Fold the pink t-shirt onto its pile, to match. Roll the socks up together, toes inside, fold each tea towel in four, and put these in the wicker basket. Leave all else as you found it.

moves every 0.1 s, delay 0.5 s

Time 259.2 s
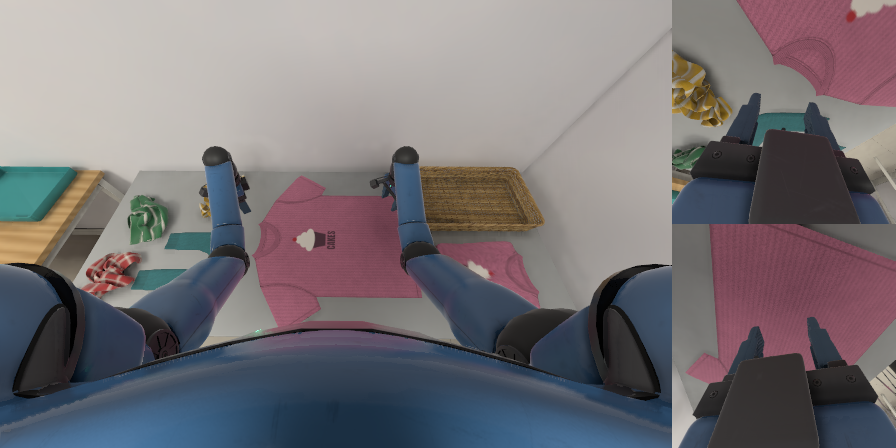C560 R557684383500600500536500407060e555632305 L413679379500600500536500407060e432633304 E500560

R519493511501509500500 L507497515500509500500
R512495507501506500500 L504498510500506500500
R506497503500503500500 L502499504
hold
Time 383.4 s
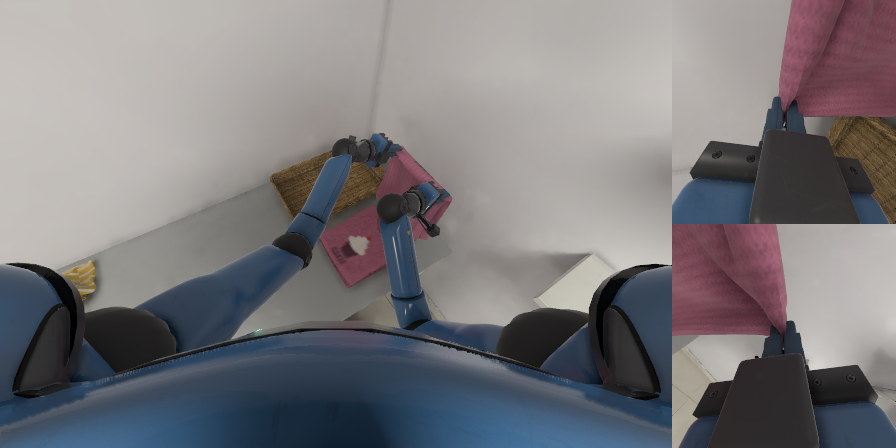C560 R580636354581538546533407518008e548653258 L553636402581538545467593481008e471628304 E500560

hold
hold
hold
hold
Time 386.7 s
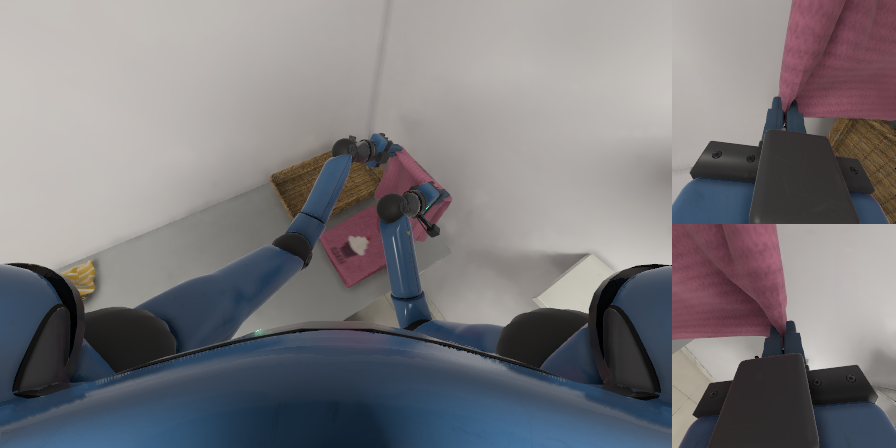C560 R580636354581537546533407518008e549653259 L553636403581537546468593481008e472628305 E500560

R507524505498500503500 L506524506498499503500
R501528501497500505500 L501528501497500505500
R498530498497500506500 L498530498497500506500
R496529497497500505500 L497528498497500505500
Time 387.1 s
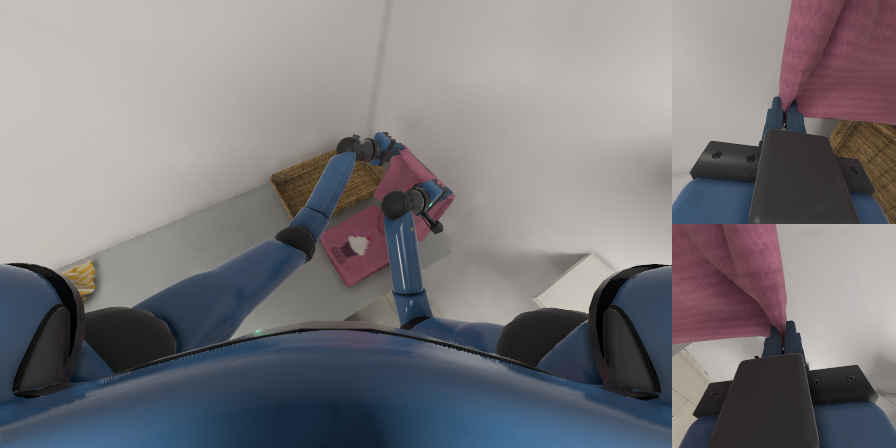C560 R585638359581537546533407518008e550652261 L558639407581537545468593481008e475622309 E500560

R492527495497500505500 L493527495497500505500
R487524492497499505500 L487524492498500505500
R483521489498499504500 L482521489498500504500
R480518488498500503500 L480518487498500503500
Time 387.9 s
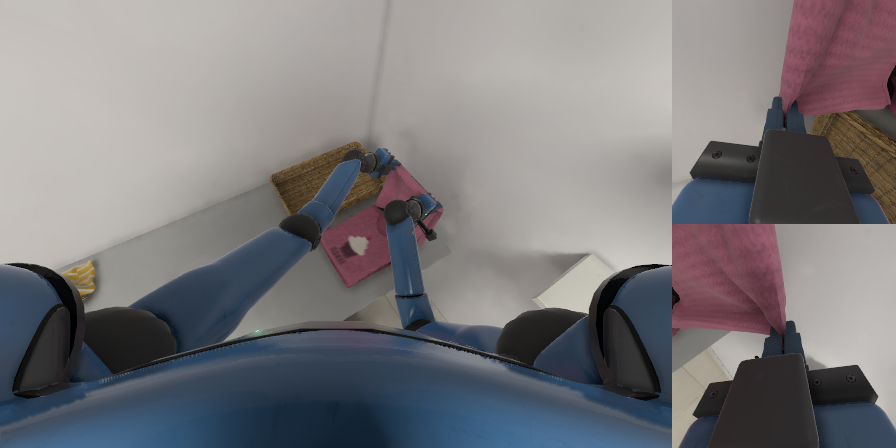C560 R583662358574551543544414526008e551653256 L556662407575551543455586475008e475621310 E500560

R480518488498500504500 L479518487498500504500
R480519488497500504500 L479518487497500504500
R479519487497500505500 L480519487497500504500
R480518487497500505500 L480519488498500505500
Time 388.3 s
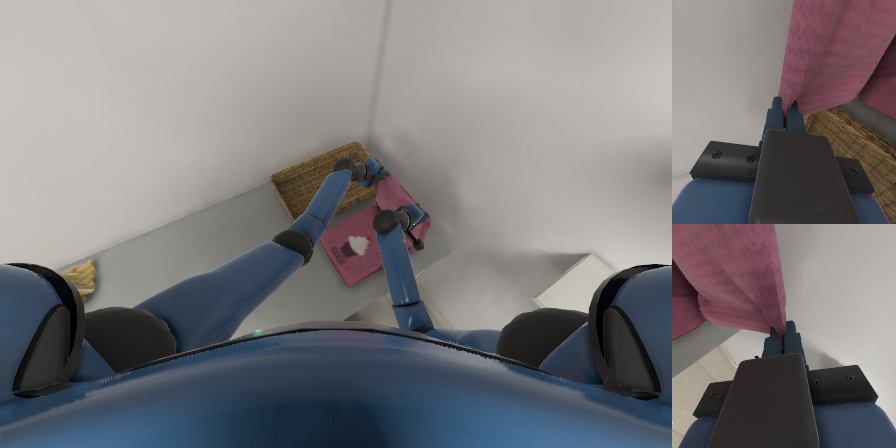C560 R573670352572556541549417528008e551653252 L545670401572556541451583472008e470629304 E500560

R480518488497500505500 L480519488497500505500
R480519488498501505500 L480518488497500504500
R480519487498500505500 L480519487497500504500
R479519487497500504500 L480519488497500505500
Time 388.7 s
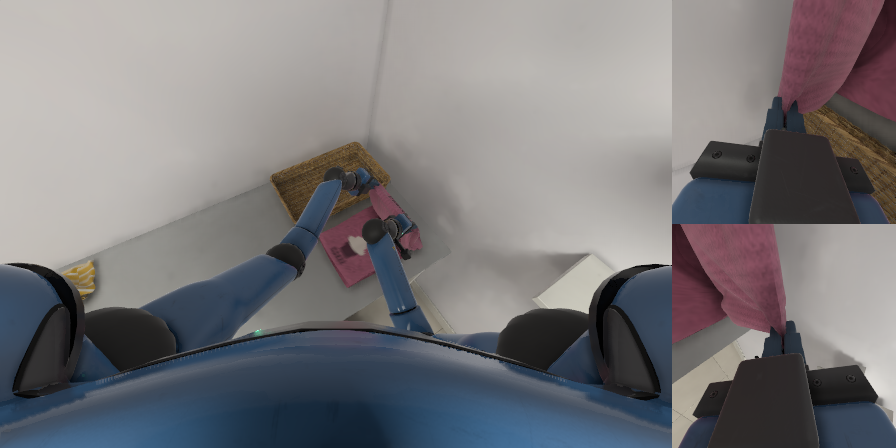C560 R565677348568561539553421531008e551653250 L537677396569561539447579469008e465635298 E500560

R479518487497500504500 L479519487497500505500
R479518488497500505500 L479518488498500505500
R480518487497500505500 L479518487497500505500
R480518487497500505500 L479518488497500505500
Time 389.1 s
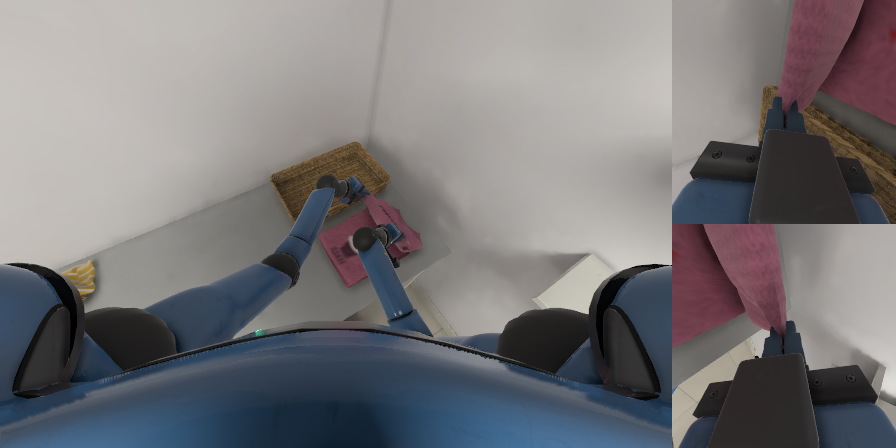C560 R556685342564567537559426533008e552653248 L528685390564567537442574466008e462639294 E500560

R479519487497500505500 L479518487498500504500
R479518488498500505500 L480518487498500504500
R479517487498500504500 L479518487497500504500
R479517487497500504500 L479517488497500504500
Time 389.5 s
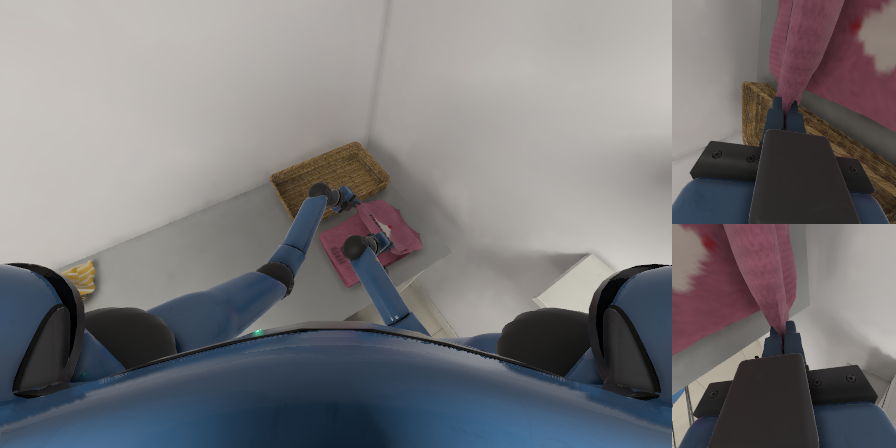C560 R547694337560573534563431536008e552653248 L519694385559573534437568464008e458642289 E500560

R479517488497500504500 L479517487498500504500
R479517488498500504500 L479517487498500504500
R479517487498500504500 L479518487498500504500
R478517487498500504500 L479517488498500504500
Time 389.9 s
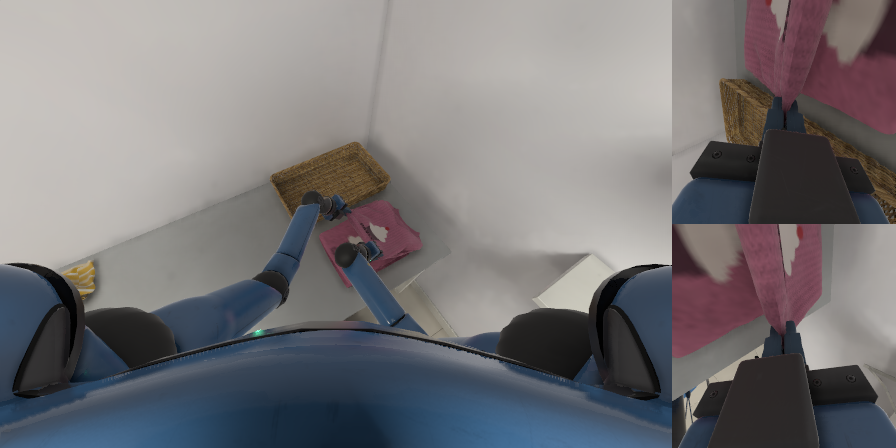C560 R536703330554578531568437539008e552653248 L508703379554578531432562461008e455645285 E500560

R478517487498500504500 L478517487498500504500
R479516487497500504500 L479516487498500504500
R481515489498500504500 L481515488498500503500
R484512491498500503500 L484512491498500503500
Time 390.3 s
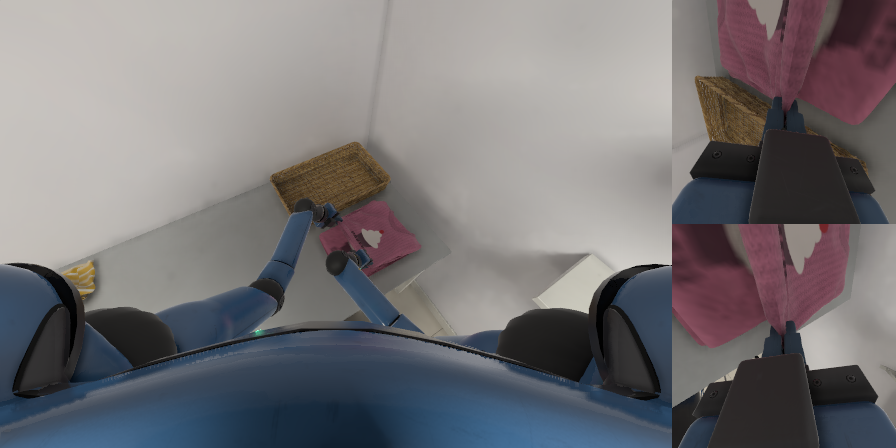C560 R527711325550582528571442540008e551653249 L499711373549582528429557459008e452647280 E500560

R488508493498499503500 L488509493
R493505495 L492506496499500502500
R497503497 L497503498
hold
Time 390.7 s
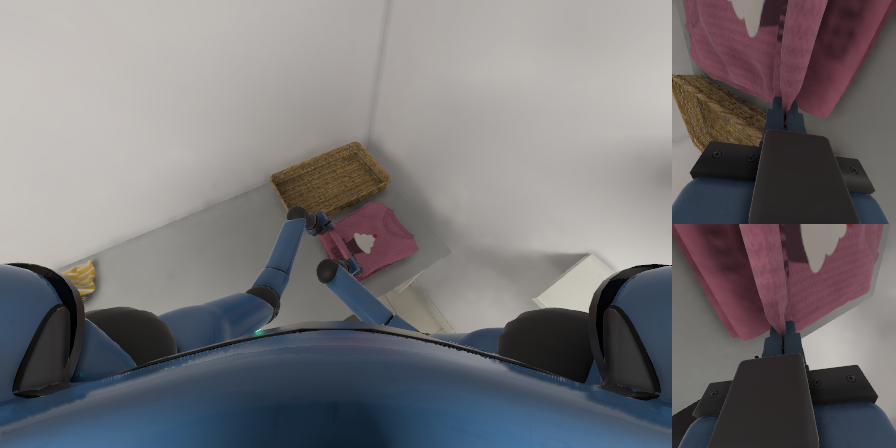C560 R518718320546585526574447542008e548653251 L490718368545585526426552458008e450649276 E500560

hold
hold
hold
hold
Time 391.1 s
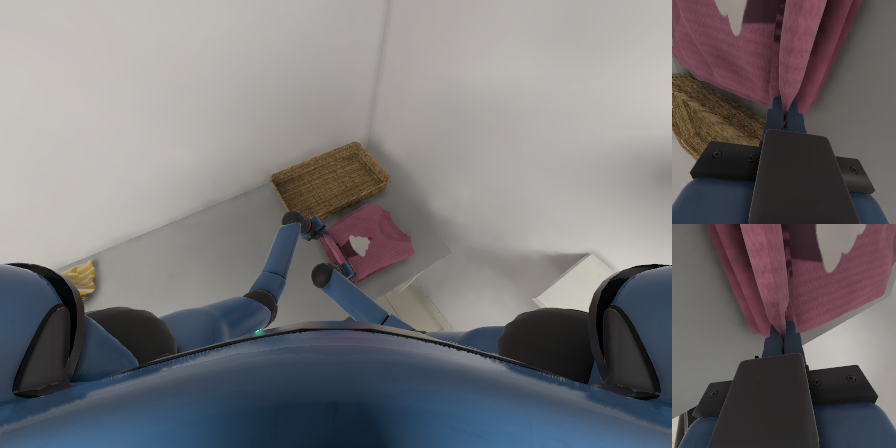C560 R514721318544586525575449543008e548653251 L487721366543587525425550457008e449649275 E500560

L498499499
hold
L499500500
hold
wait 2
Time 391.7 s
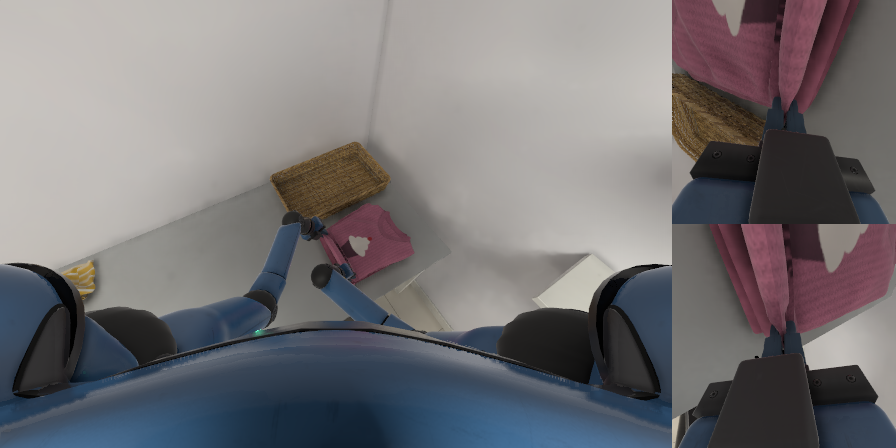C560 R514721318544586525575450543008e547653251 L486721366543587525425550457008e449649275 E500560

hold
R498502499 L499501499500500499500
R497503498501501499500 L499503498501500498500
R497504498 L498504498501500498500
R497503498501500499500 L497504498501499498500
R498502499
hold
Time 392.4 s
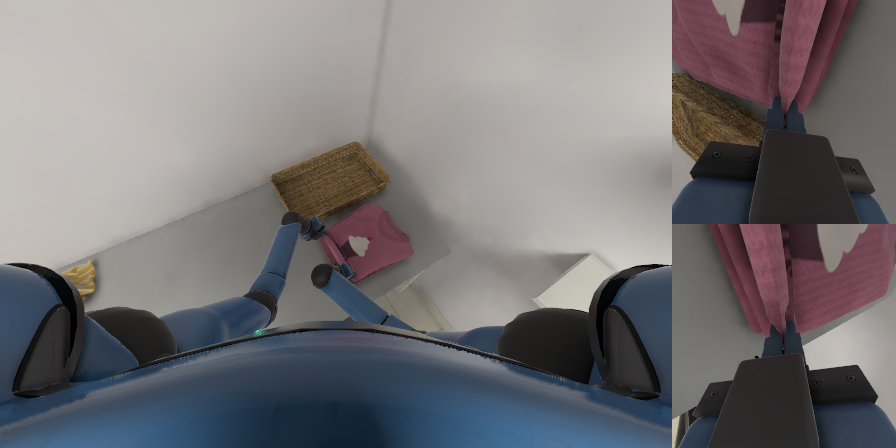C560 R514721318544586525575450543008e547653251 L486721366543587525425550457008e449649275 E500560

hold
hold
hold
R499498499500500499526 L499499499500501501526
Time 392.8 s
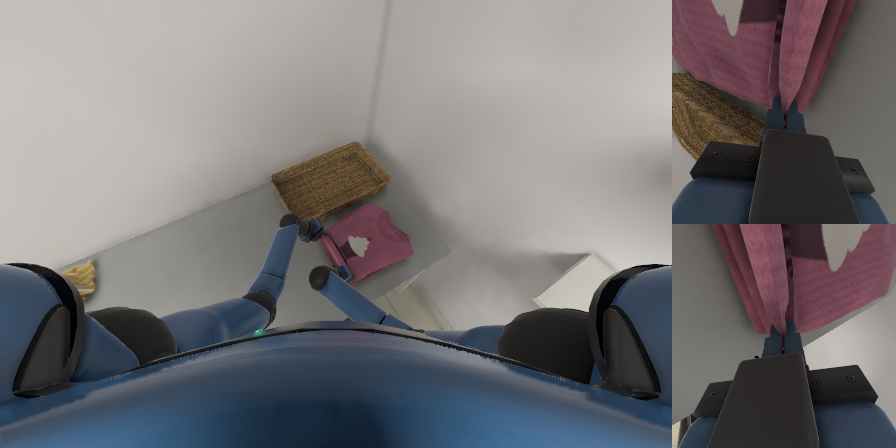C560 R513722317546585526574447542008e546653252 L485722365546585527427553457008e448650274 E500560

R498497499 L498499498
R496497498499500501500 L497498497
R495496497 L495497497499500502500
R494496496499500502500 L494496497
R493496496499500503500 L494495497499500502500
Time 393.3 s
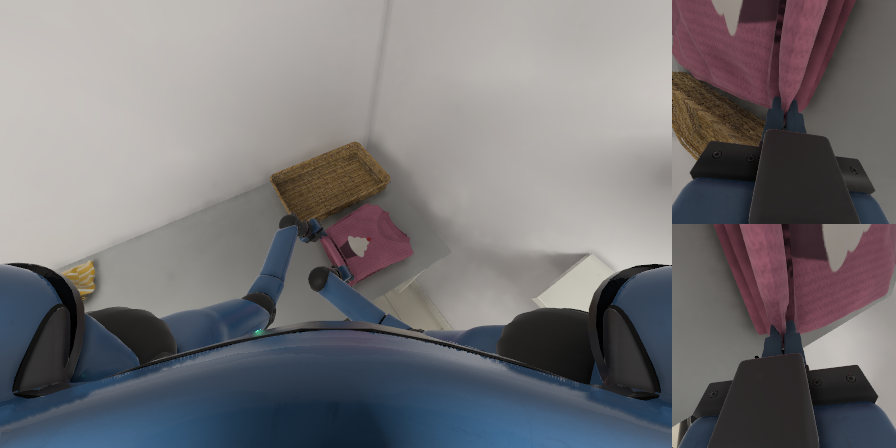C560 R513722317546585526574447542008e546653252 L485722365546585526426553458008e448650274 E500560

R493496496498500503500 L493496496498500503500
R493495495498499504500 L492494496497500504500
R493489496497500506500 L493489495497500506500
R494481497495500507500 L495481496496500508500
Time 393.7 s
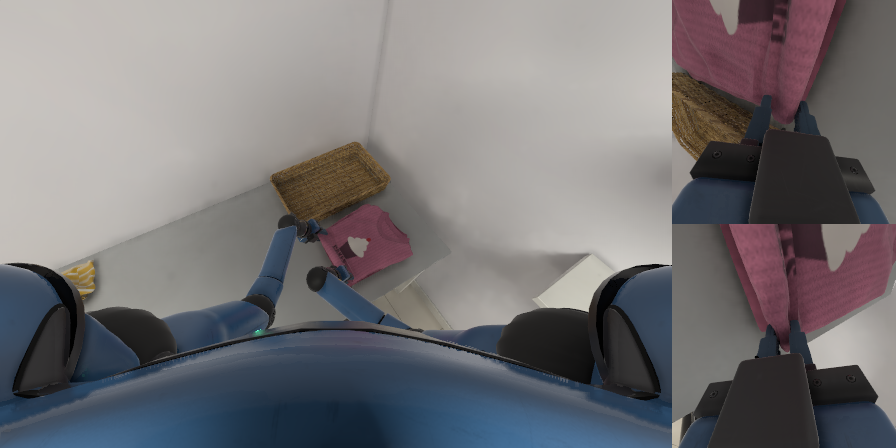C560 R511721316544586525575449543034e546653252 L483721364544586525425551457034e448650272 E500560

R497471498493500511500 L497472498493500511500
R500467499492500513500 L499466500492500513500
R501478500495500509500 L501477500495500509500
R501493500 L501492500
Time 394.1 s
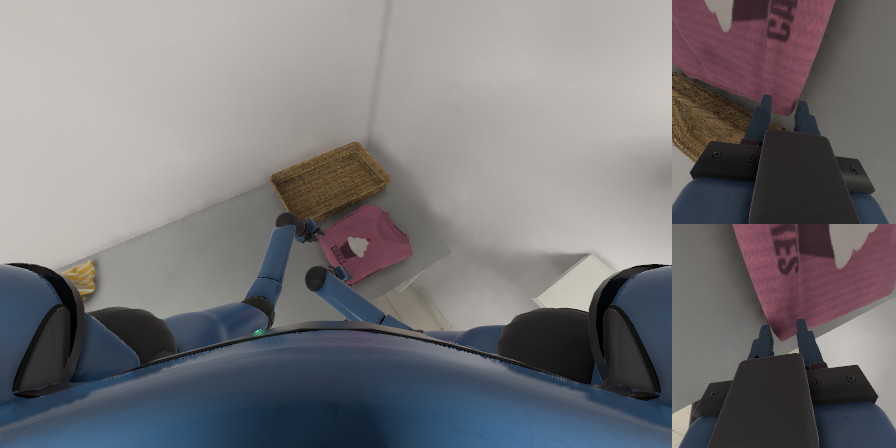C560 R508717314537590522578457545034e547653251 L480717362537590522422543456034e448650271 E500560

L500499500499500501500
hold
hold
L500500500
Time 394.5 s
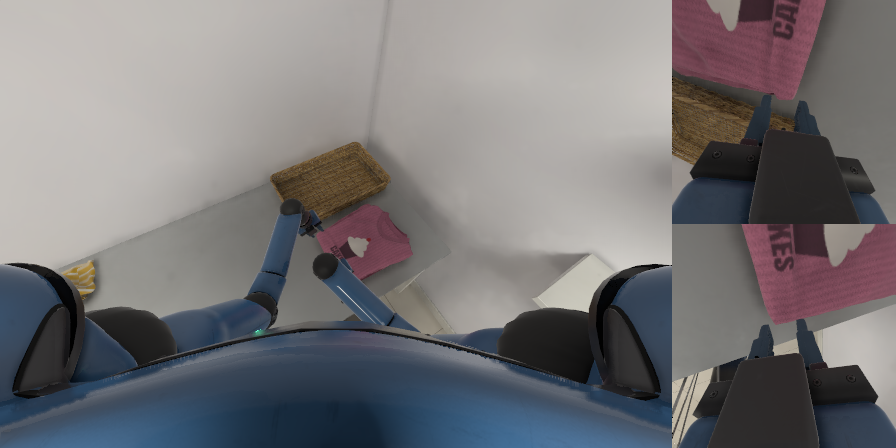C560 R507706313523596514583473548034e550653249 L479706361524596514417528452034e449649274 E500560

hold
L501500501
L501501501
hold
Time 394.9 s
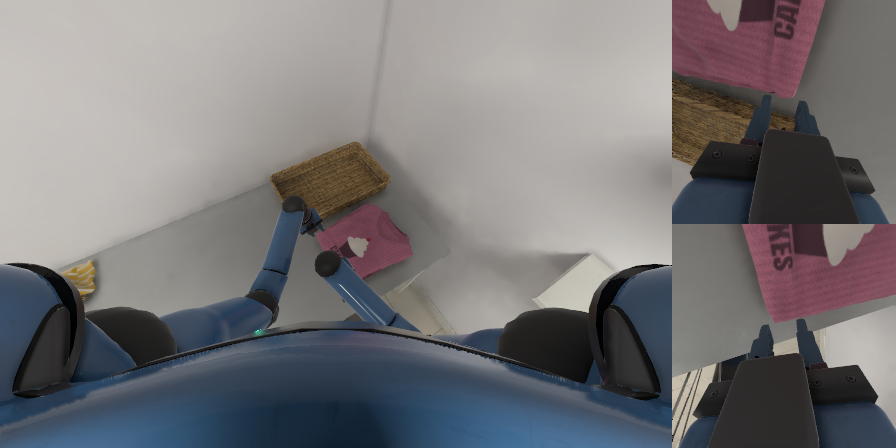C560 R507706313524596514583472548034e550653249 L480706362524596514416527452034e450649275 E500560

hold
hold
R501499500500501500472 L501499500500498499472
R502498500501503500500 L502498502499496498500
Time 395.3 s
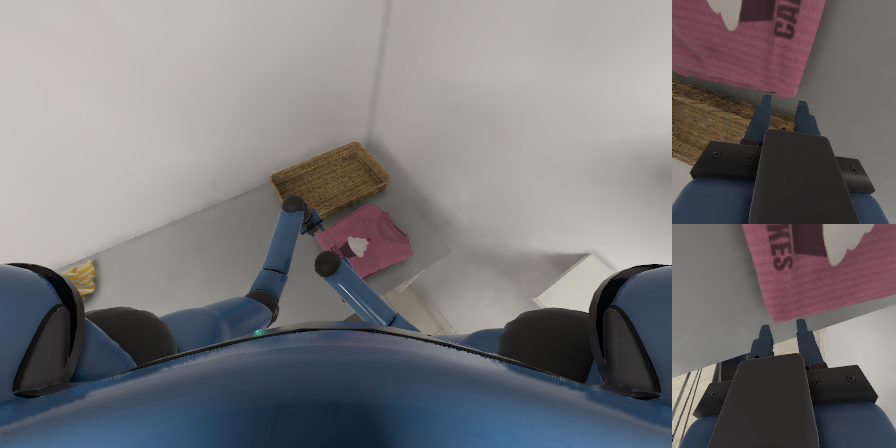C560 R507706313524596514583472548034e550653249 L479706362523596514416527452034e450649275 E500560

R503497501501505500500 L502497504498493497500
R504497502502506501500 L503496506498490495500
R506496503502507501500 L504495507498488494500
R508495502503508501500 L505494508497486494500
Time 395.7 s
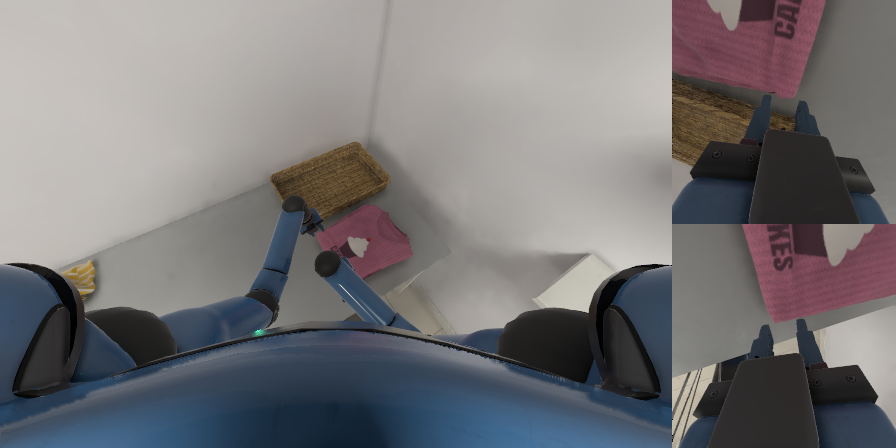C560 R507706314524596514584472547034e550653249 L480706362524596514417528451034e450649275 E500560

R509493503503509501500 L507494509497484493500
R510493503503510501500 L508494510497484493500
R511494504503510500500 L508493510497485494500
R512494504503509500500 L508493511497485494500
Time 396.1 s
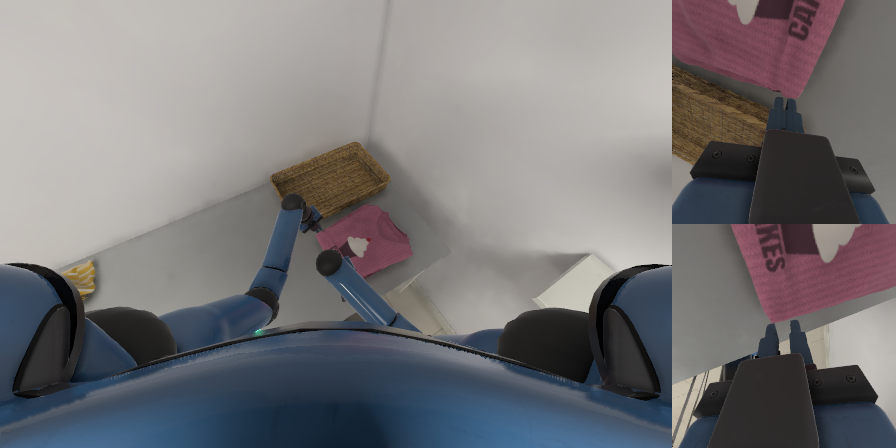C560 R509705314524596514588472539004e551653249 L481705364528595515427531439001e450648277 E500560

R513493504503509501500 L509493511497485493500
R514493504503509501500 L510492511497485493500
R514493504503509501500 L510492511498484493500
R515492504503509501500 L511493511498484493500
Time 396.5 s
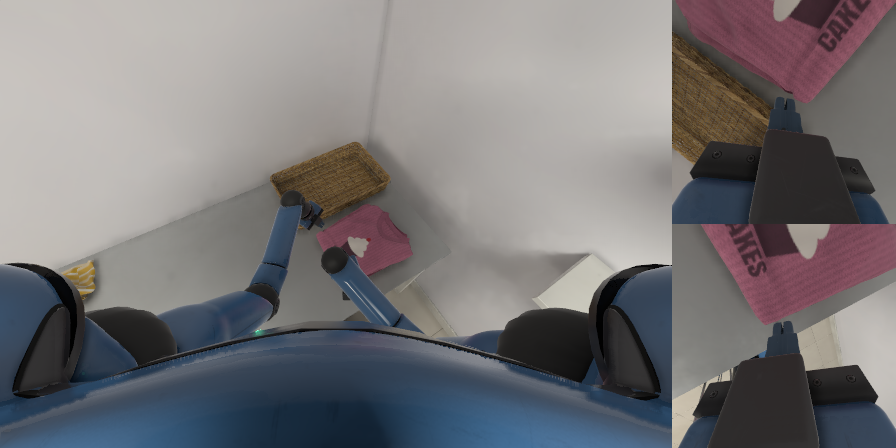C560 R513702316525596515593472525001e552653248 L484702369534593518447534423001e450648280 E500560

R516492504503509500500 L512492511497485493500
R516492505503509500500 L512491512497485493500
R517492505503510501500 L512491513497485494500
R517492505503510501500 L512492512497485494500
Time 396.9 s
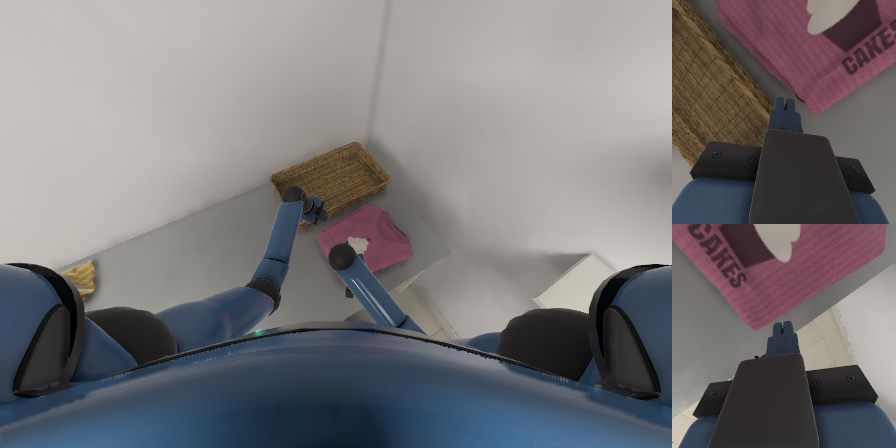C560 R519699318526595516596473510001e553653246 L488699374538590522470535411001e451647282 E500560

R517492505503509500500 L512492512497484493500
R518492506503509500500 L513491512497484493500
R519492506503509501500 L514490513498485493500
R519491505503509501500 L513491512497485493500
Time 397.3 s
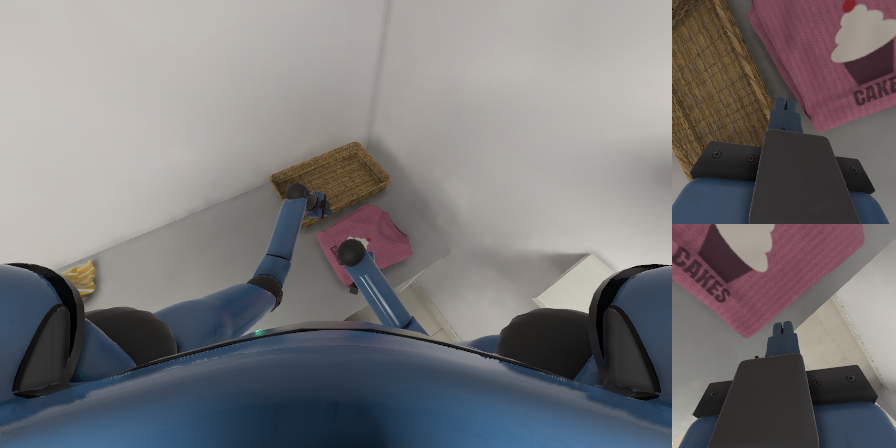C560 R528695320527595516596474493001e554653244 L495695380542586528499532405001e452645285 E500560

R519491505503509500500 L514491512497485494500
R519492505503509500500 L514491513498485494500
R520491506504510501500 L514491513498487494500
R520490506504512501500 L515491513498490495500
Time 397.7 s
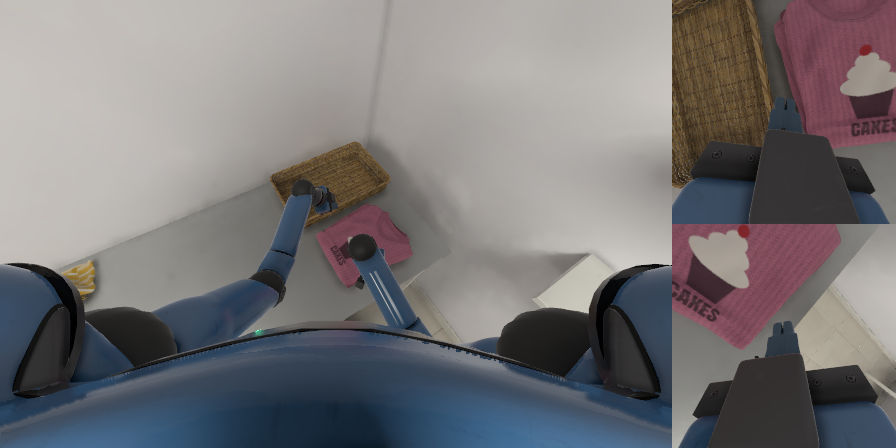C560 R536691322528595516595476479001e554653243 L500691385543583535524526407001e454644287 E500560

R521491506504514502500 L516490512499494497500
R523490506505515503500 L517490512
R525490507505516502500 L518490513
R526490507505516502500 L519489514
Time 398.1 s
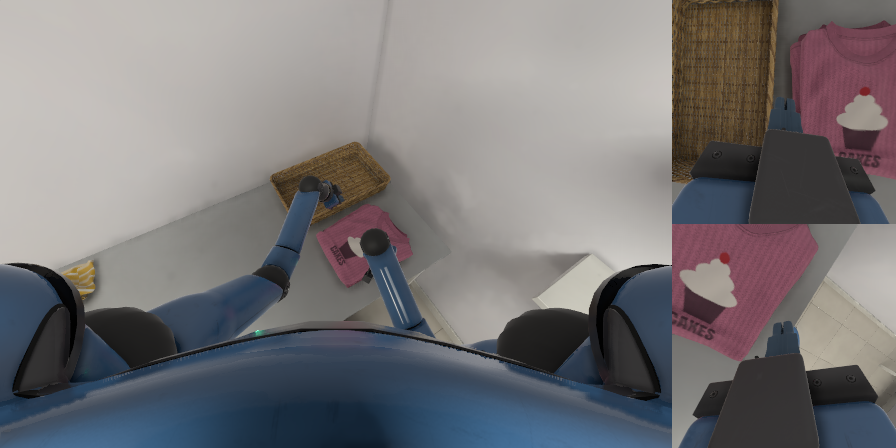C560 R543688325529594517591478466001e554653242 L506688390543581540544520412001e457642290 E500560

R527489508505516503500 L521489515
R529488508505516503500 L522489515
R531489508505516502500 L522488515
R530489508505516502500 L523488515
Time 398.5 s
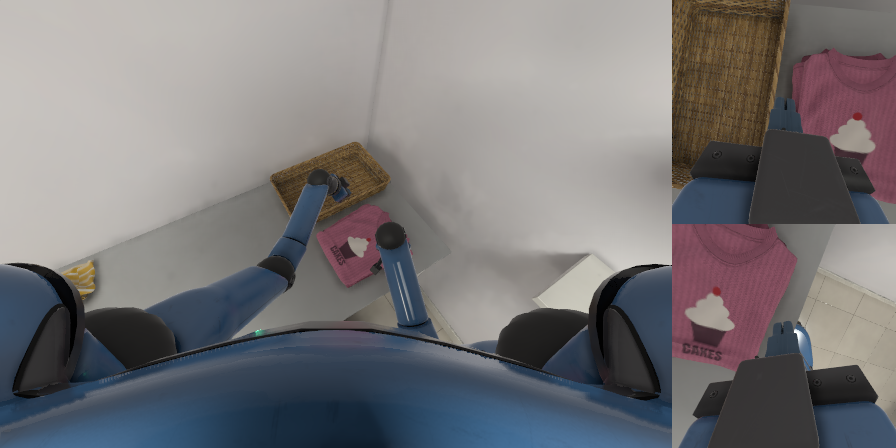C560 R553684327529594517582484445001e553653243 L513684396543580541549518415001e462638296 E500560

R527489507505514502500 L520489513
R523491506504511502500 L517491511
R517494505503508501500 L513493508
R511496503502506500500 L508495505
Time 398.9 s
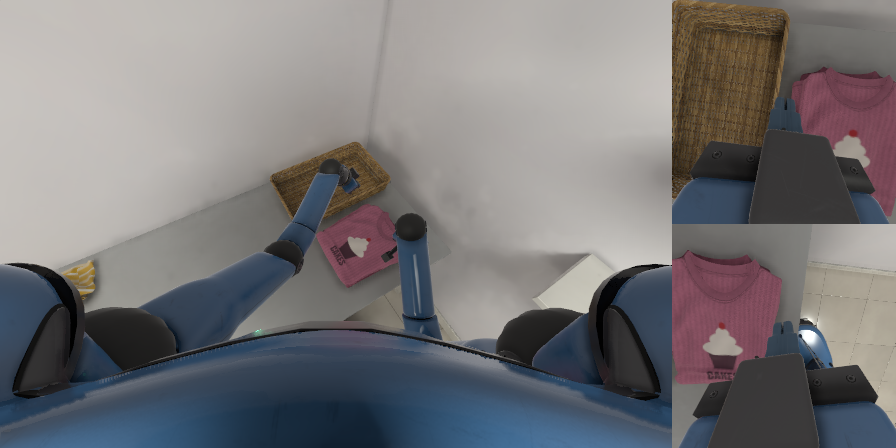C560 R568679331529594517564494423001e552653247 L524678403543580541549518415001e467630304 E500560

R505497501 L503497502
hold
R500499499500500500500
L500500500
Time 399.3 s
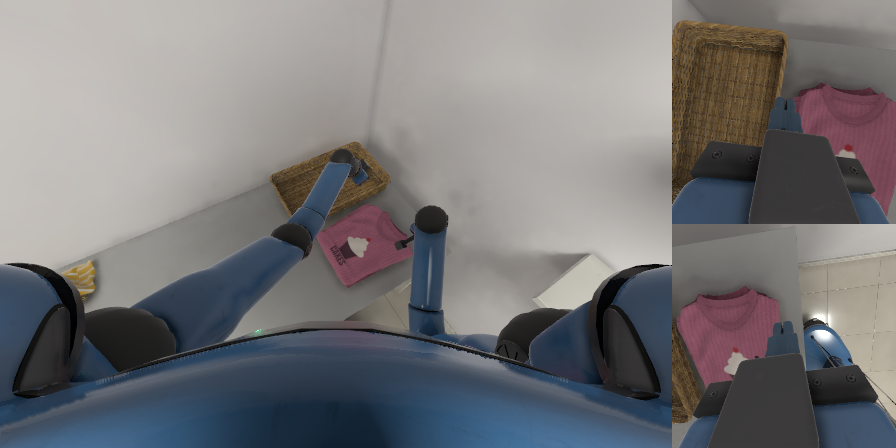C560 R577675334529594517551500414001e552653251 L531675408543580541549518415001e473622310 E500560

R500500500
hold
hold
hold
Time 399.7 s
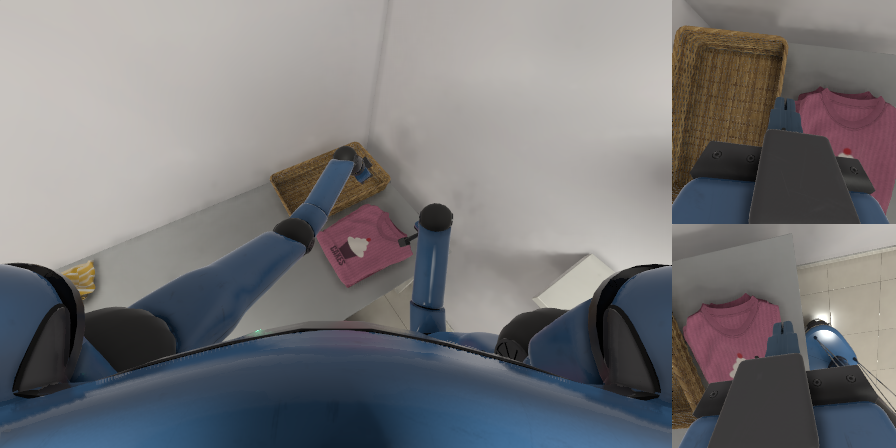C560 R578675334529594517550500413001e553653252 L532675408543580541549518415001e473621311 E500560

L499499500
R499500499
hold
R499499500
hold
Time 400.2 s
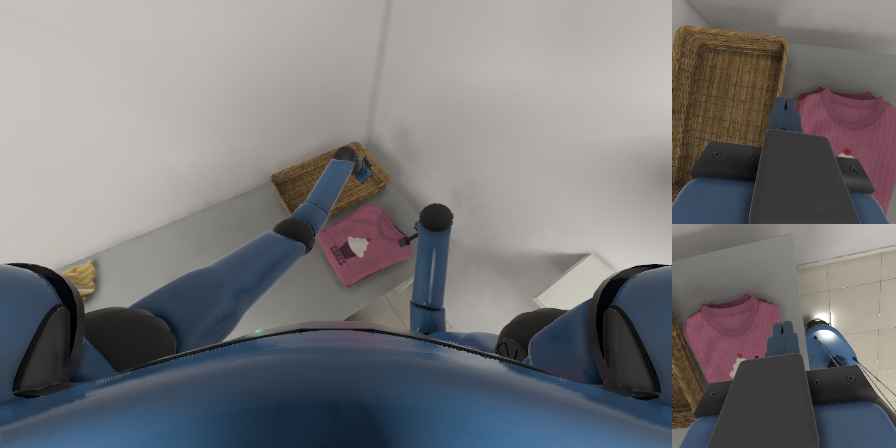C560 R578675334529594517550500413001e553653252 L532675408543580541549518415001e473621311 E500560

hold
R500502500 L500501499
R500506500e500506500 L500505499e500506500
R500511499e500513500 L500511500e500512500
R500517499e500518501 L500517500e500518501
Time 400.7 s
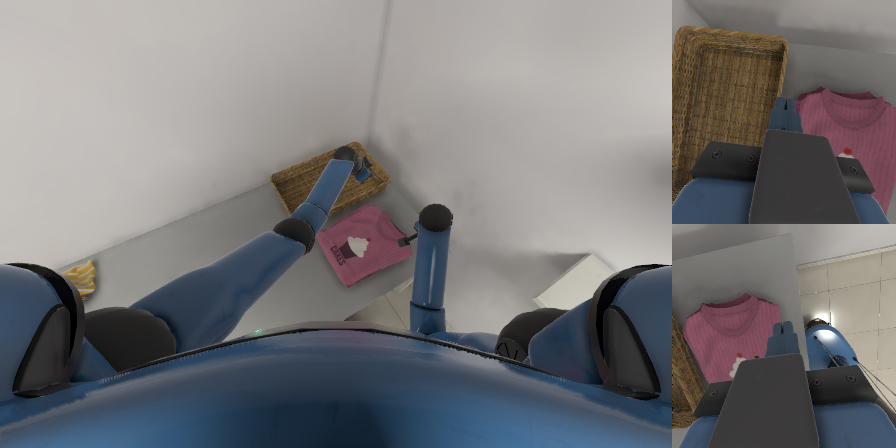C560 R577675334529594517550500413001e553653252 L532675408543580541549518415001e473621311 E500560

R500522500e500520499 L500522500e500520501
R500525501e500521498 L500525500e500520501
R500524500e500520499 L500524500e500519501
R500521499e500520499 L500520500e500519501
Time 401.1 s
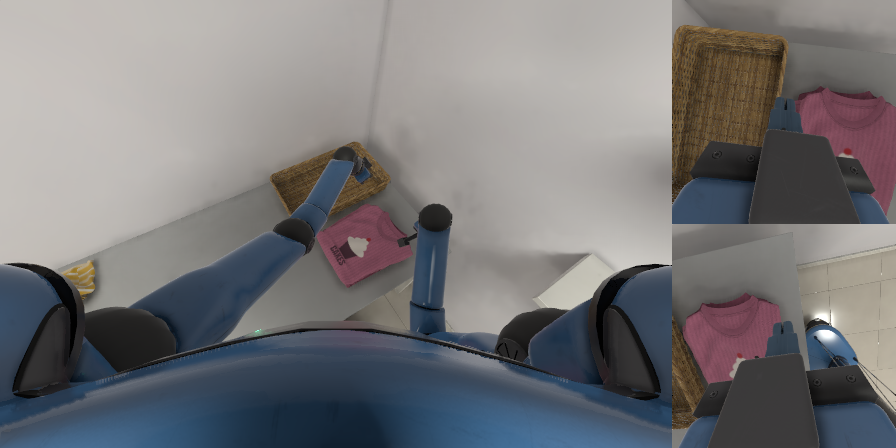C560 R577675334529594517550500413001e553653252 L532675408543580541549518415001e473621311 E500560

R500518499e500520500 L499518500e500520500
R500518499e500520501 L499518500e500520500
R500520500e500520500 L500520499e500520500
R500521500e500520500 L500520500e501519500
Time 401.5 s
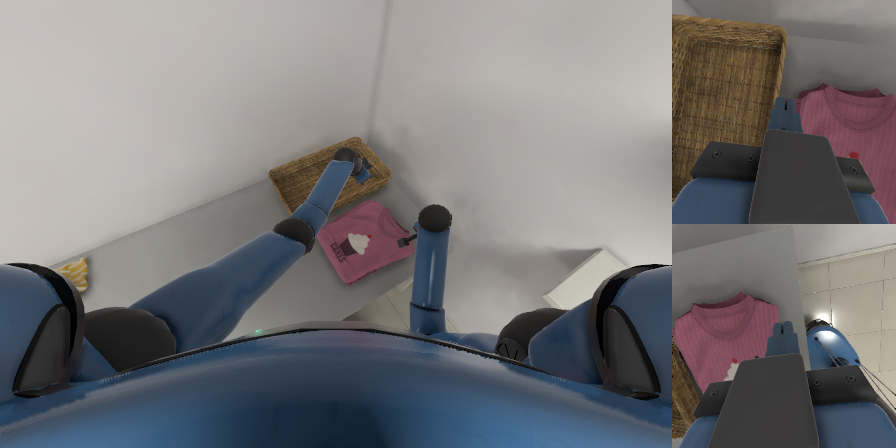C560 R577677334529594517550500413001e553654251 L532676408543580541549518415001e473622311 E500560

R500520500e500520500 L500520500e500520500
R500519500e500520501 L500519500e500520500
R500518500e500520501 L500519499e500520500
R500519499e500520500 L500519499e500520500
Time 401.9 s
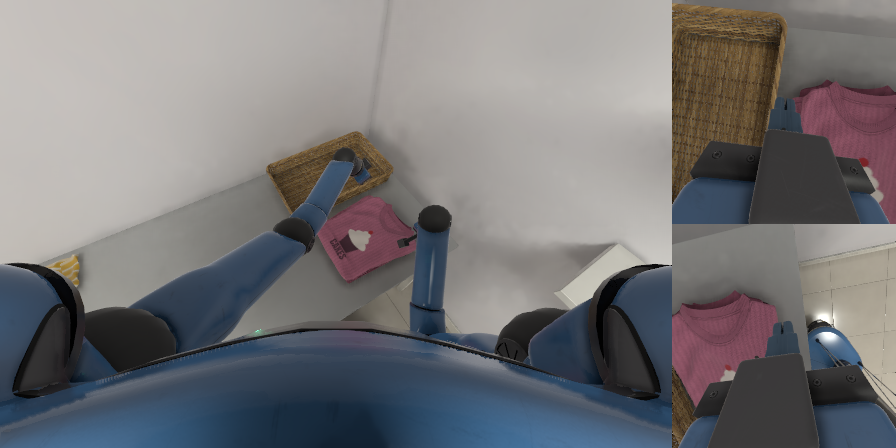C560 R578677334529594517550500413001e553653251 L531676408543580541549518415001e473621311 E500560

R500520499e500520500 L500519500e500520500
R500519500e500520501 L500519500e500520501
R500517500e500520502 L500517500e500520500
R499513500e500520503 L500513500e500520500
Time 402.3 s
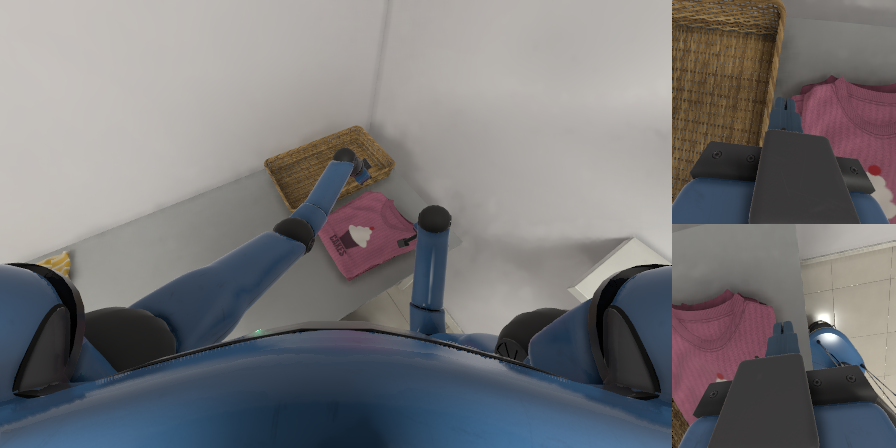C560 R578677334529594517550500413001e553653251 L531676408543580541549518415001e473621311 E500560

R499508500e500513503 L500508500e500514500
hold
hold
hold
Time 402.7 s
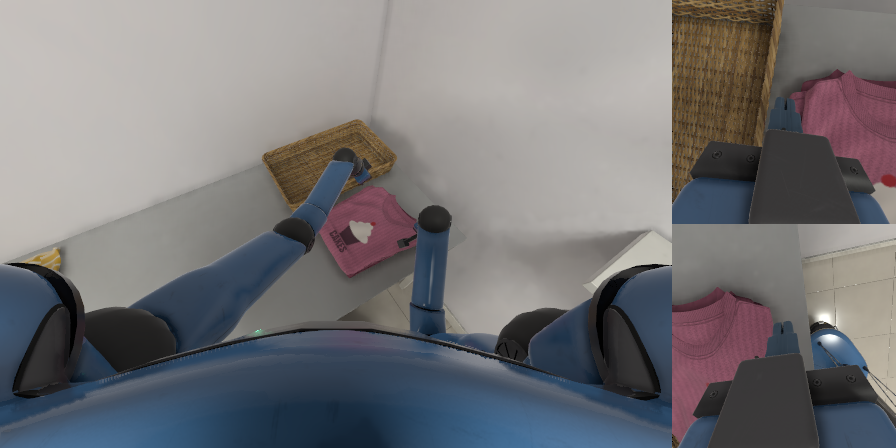C560 R578676334529594517550500413001e553654251 L531676408543580541549518415001e473622311 E500560

hold
hold
R500501500 L499501500
R500503500 L499503501
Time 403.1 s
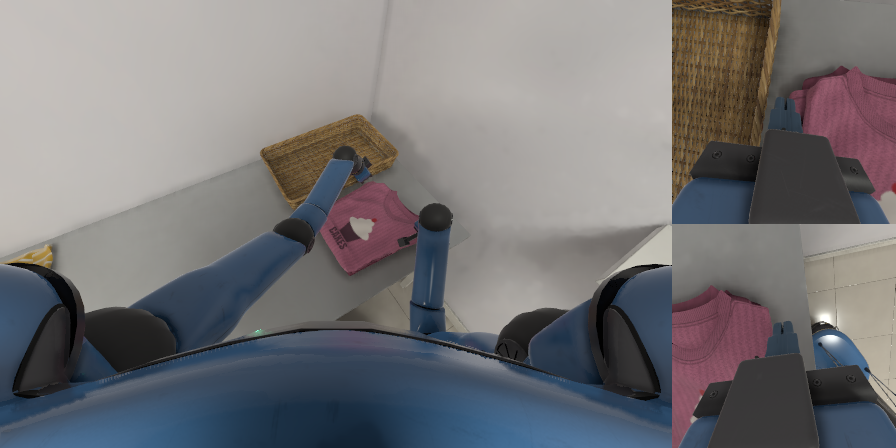C560 R577675334529594517550500413001e553653252 L532674408543580541549518415001e473621311 E500560

R500504500 L498504502501500501500
R500505501 L498504502
R499505501 L499505502501500501500
R499505500 L499505502
